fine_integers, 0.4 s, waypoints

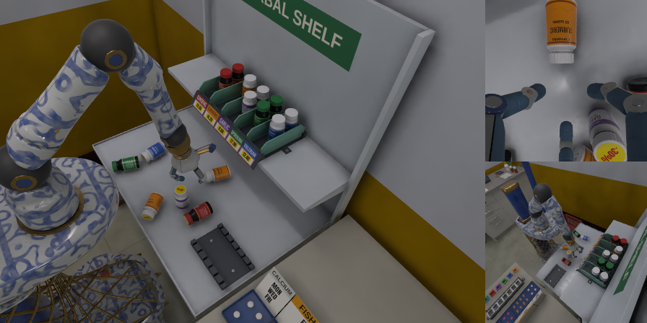R 467 -3 819, 23 9 -97, -70 -68 -23, 58, tips 0 -37 147, 32 19 146, -32 19 146. Base. Camera 142 -658 1728, 42 50 -76, 81 -59 5
46721,-277,81889,-27126,11618,-2613,5814,0,-3667,14679,3249,1858,14630,-3204,1876,14643,0,0,0

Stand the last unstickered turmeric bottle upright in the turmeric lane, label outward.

51332,-58,76900,-27504,11511,313,5812,0,-3664,14674,3269,1866,14643,-3252,1843,14636,14,9,0
